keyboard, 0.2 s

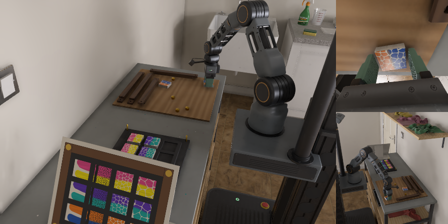R 244 706 1417, 0 100 0, 5 0 100, 62. Base. Camera 737, 2 54 84, 100 -4 0

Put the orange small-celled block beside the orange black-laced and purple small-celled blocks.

> f2 x40
